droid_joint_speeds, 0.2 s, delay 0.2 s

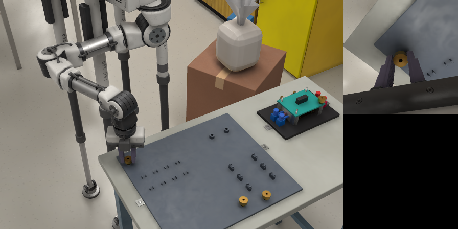R joints 114 84 -88 121 86 -95 -129, 486 -337 24, 0 0 -100, 71 71 0, 24. Torso joints 660. Base. Camera 1258 -885 1038, -54 52 -66, 70 72 0

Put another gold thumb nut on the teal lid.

[-0.10, 0.13, 0.24, 0.15, 0.24, -0.13, -0.07, 1.00, -0.013, 0.000, 0.000, 0.00]
